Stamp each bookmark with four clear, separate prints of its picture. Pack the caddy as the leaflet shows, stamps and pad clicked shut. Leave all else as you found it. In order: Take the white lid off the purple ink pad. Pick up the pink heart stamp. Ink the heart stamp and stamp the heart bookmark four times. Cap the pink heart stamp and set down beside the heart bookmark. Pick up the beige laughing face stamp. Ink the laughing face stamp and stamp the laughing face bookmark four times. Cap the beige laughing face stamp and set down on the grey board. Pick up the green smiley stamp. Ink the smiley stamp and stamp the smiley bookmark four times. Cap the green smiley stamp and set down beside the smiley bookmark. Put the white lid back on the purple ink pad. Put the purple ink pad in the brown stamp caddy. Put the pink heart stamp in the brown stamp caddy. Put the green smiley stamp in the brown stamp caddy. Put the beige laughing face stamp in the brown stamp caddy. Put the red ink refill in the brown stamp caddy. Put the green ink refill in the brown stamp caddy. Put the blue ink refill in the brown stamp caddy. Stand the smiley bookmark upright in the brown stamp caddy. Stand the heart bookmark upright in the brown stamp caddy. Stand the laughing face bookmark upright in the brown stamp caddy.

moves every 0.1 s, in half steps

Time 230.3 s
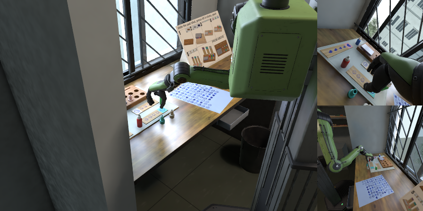C534 R491677512496600505415494553036t515521624i524573626m507572626r490540566e587640503

R538534461490502491500
R519522477493502494500
hold
hold
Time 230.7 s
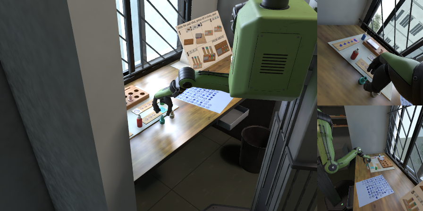C534 R497682507500600500416500553036t515521624i524573626m507572626r490540566e591640499

hold
hold
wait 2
R497516499500496500500
R493532498500494500500
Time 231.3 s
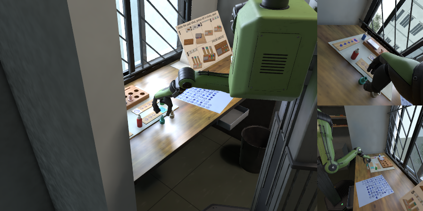C534 R496683506500600500415500553036t515521624i524573626m507572626r490540566e591641498

R496540500500494500500
R498534501500494500500
R500522500
R500508500
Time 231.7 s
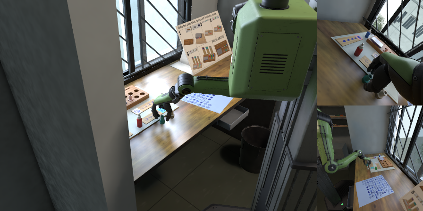C534 R496689506500600500413500549036t515521624i524573626m507572626r490540566e591641496

hold
Rt500505500i500494500m500495500
Rt500506500m500494500
Rt500506500i500493500m500494500
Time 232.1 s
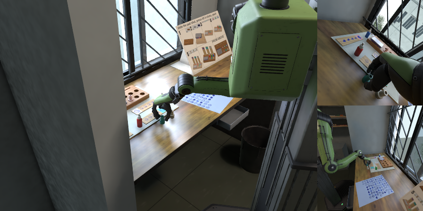C534 R496690506500600500413500549027t515526624i524567626m507567626r490540566e591641496

Rt500505500i500493500m500494500
Rt500504500i500493500m500494500
Rt500504500i500493499m500494499
Rt500504500i500493499m500494499
